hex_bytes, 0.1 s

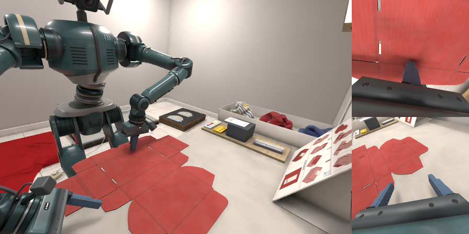R -155 367 257, 77 55 33, 41 -3 -91, 92. L -162 405 625, -14 99 -5, -67 -13 -73, 0. Base. Camera 1223, 3 37 93, 100 -7 0

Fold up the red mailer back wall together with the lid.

80780F8027FB80A81222D800800800800800800FFF800800800
